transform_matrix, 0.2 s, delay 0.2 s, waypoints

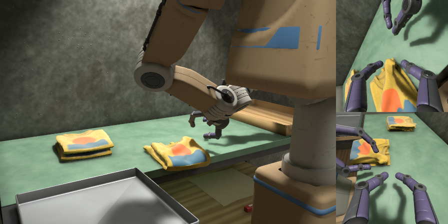R 461 -59 884, 16 77 -61, 98 -20 0, 15, tips 0 -16 146, 0 15 147. L 408 17 870, 78 -8 -62, -55 -56 -62, 40, tips 0 29 146, 0 -28 146. Base. Camera -389 614 1175, 84 -49 -24, -51 -86 1
right matrix: 0.124 0.979 0.159 0.461 0.599 -0.202 0.775 -0.059 0.791 0.000 -0.612 0.884; gripper: 0.015; thumb: 0.000 -0.016 0.146; index: 0.000 0.015 0.147
left matrix: 0.299 -0.547 0.782 0.408 -0.822 -0.564 -0.081 0.017 0.485 -0.618 -0.618 0.870; gripper: 0.040; thumb: 0.000 0.029 0.146; index: 0.000 -0.028 0.146
base: 0.000 0.000 0.000

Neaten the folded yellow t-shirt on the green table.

right matrix: 0.124 0.979 0.159 0.460 0.600 -0.202 0.774 -0.058 0.791 0.000 -0.612 0.884; index: 0.000 0.016 0.147
left matrix: 0.298 -0.543 0.785 0.399 -0.823 -0.563 -0.077 0.038 0.484 -0.623 -0.615 0.897
